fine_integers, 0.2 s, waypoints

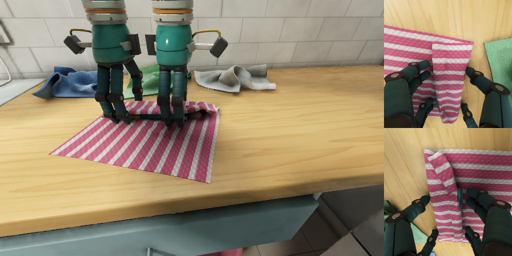R 494 -48 902, 5 -1 -100, -95 31 -5, 71, tips 0 -45 146, 12 43 147, -12 43 147. L 523 52 901, 1 -1 -100, 95 -30 1, 69, tips 0 44 146, 12 -42 146, -12 -42 147. Base. Head -11 35. Camera 195 -17 1059, 80 -16 -57, -19 -98 0
49377,-4779,90150,-18201,25205,-625,7078,0,-4465,14560,1151,4337,14683,-1152,4310,14685,52290,5170,90057,25276,18452,11,6888,0,4371,14574,1151,-4250,14636,-1152,-4205,14684,0,0,0,-1928,6094

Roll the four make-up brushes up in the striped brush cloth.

49476,-4796,90152,-18198,25208,-626,4972,0,-3265,14560,1152,3137,14683,-1151,3110,14685,52390,5155,90060,25275,18448,13,4767,0,3171,14574,1151,-3050,14636,-1151,-3005,14684,-8,-16,0,-1928,6090
